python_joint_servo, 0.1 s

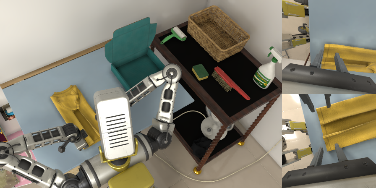R joints 143 34 -127 141 -64 42 -6, 269 -68 47, 5 29 -96, 100 2 6, 39. L joints 130 39 -114 142 -74 53 5, 267 65 46, 7 -29 -96, 100 2 7, 38. Torso joints 219. Base. Camera -394 256 1460, 45 -35 -82, -53 -85 7
right.servo_j([2.488, 0.592, -2.223, 2.458, -1.117, 0.728, -0.108])
right.gripper.move(0.039)
left.servo_j([2.264, 0.689, -1.995, 2.472, -1.291, 0.923, 0.088])
left.gripper.move(0.038)
torso.move(0.219)
base.move(0.000, 0.000, 0.000)

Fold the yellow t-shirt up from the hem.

right.servo_j([2.472, 0.578, -2.244, 2.459, -1.154, 0.703, -0.092])
left.servo_j([2.248, 0.678, -2.010, 2.474, -1.325, 0.908, 0.106])
